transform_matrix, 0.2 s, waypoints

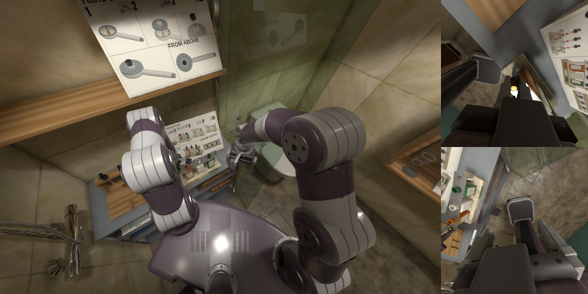R 347 56 353, 0 0 -100, 0 -100 0, 94. L 290 398 164, 0 0 -100, 100 7 0, 18. Base. Camera 11 28 955, 54 20 -82, 35 -94 0
right matrix: 1.000 0.000 -0.003 0.347 0.000 -1.000 -0.003 0.056 -0.003 0.003 -1.000 0.353; gripper: 0.094
left matrix: -0.066 0.998 0.001 0.290 0.998 0.066 0.005 0.398 0.005 0.001 -1.000 0.164; gripper: 0.018
base: 0.000 0.000 0.000

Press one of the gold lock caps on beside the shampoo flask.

right matrix: 1.000 0.000 -0.001 0.346 0.000 -1.000 -0.001 0.056 -0.001 0.001 -1.000 0.353
left matrix: -0.066 0.998 0.000 0.290 0.998 0.066 0.004 0.397 0.004 0.000 -1.000 0.167; gripper: 0.000
